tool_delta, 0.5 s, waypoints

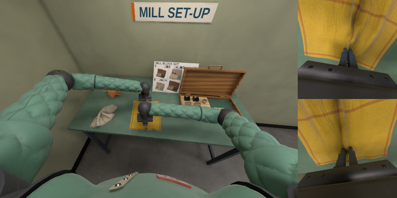R -27 714 384, 0 100 0, 100 0 2, 11. L -31 714 586, 0 100 0, -100 0 -2, 4. Base. Head 3 47. Camera 1587, 0 74 68, 100 0 0

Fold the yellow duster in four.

R500501503500500500495 L500500503500500500496 B500500500 E501499
